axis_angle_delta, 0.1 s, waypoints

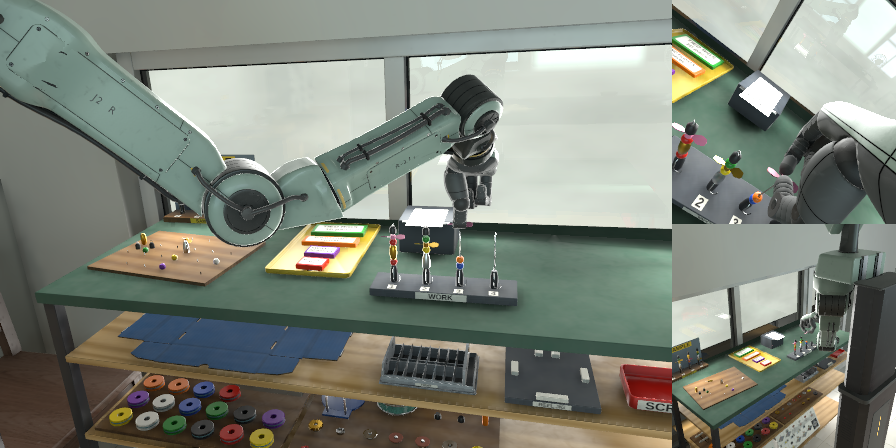R 578 -453 133, 5 1 -100, 100 7 5, 0, tips 23 44 129, 25 65 131, 8 53 81, -13 50 72. Base. Camera -364 -591 466, 88 35 -32, 35 -94 -6

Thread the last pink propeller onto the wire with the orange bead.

position: 0.0 0.1 -1.1; thumb: 0.0 0.4 -0.2; index: 0.0 -0.3 -0.2; middle: 0.0 0.0 0.1; ring: 0.0 -0.1 0.1
base: 0.0 0.0 0.0
